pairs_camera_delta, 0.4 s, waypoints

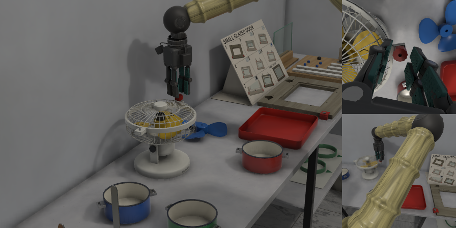R 25 -81 1770, 3 92 38, 79 -25 55, 33. Camera 822, -2 -92 -38

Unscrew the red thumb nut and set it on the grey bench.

position x=+0 y=-1 z=+0 rotation rx=+1.4 ry=+46.6 rz=+19.5
